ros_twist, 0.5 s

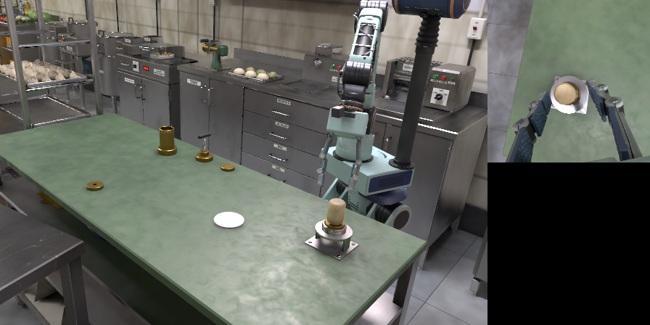R 405 363 182, 31 29 -90, 69 -73 1, 63. Base. Camera 1075 1136 644, -42 -82 -39, -90 44 4

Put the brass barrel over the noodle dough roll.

twist: {linear: {x: 0.051, y: -0.215, z: 0.057}, angular: {x: 0.01, y: -0.01, z: -0.41}}
gripper: {position: 0.067}
cmd_vel: {linear: {x: 0.000, y: 0.000}, angular: {z: 0.000}}
